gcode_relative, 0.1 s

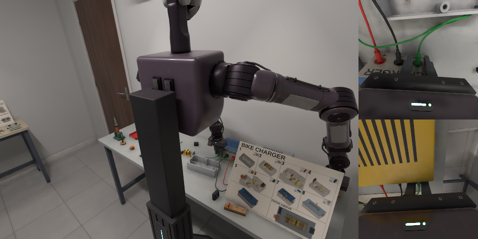R 435 -494 828, 4 1 -100, -1 -100 -1, 11. L 441 92 833, 16 0 -99, 1 100 0, 28. Base. Camera -497 -497 1586, 65 64 -41, 67 -74 -9

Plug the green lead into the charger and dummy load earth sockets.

T1 G91 G1 X2.7 Y-0.2 Z-0.5 A0.0 B0.0 C0.0 S0.0
